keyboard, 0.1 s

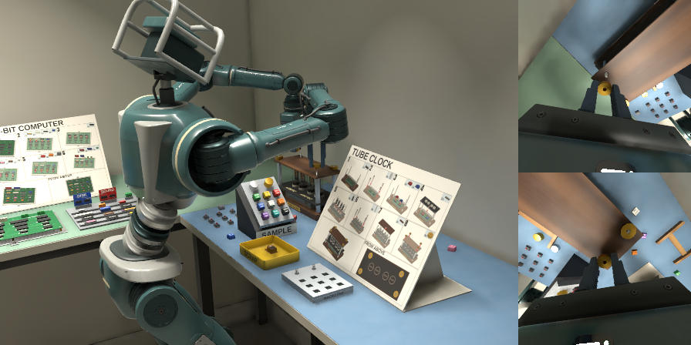R 143 542 1899, 0 100 0, 99 0 -16, 23. L 90 542 2105, -1 100 0, -46 0 -89, 23. Base. Camera 1512, -2 28 96, 100 5 0

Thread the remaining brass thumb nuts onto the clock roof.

R> s4 x9 L> d3 s1 x10
